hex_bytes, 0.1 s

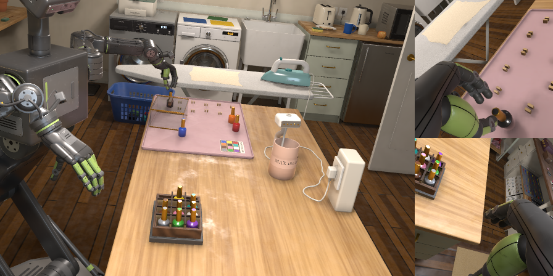R -251 568 933, 1 100 0, 97 -1 -24, 96, tips 15 -12 123, 21 106 124, 4 106 125, -13 107 122, -28 104 102. L -103 677 2051, 18 98 -6, -51 4 -86, 25, tips 15 -27 125, 24 -67 125, 6 -67 125, -10 -40 66, -22 -39 59. Base. Camera 1626, 4 41 91, 99 -11 0

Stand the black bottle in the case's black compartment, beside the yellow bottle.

80080080080080080000080080080080080080080080080080080080080080080080880380E82475A7DCBD7800800800800800800800800800800800800800800800800800800
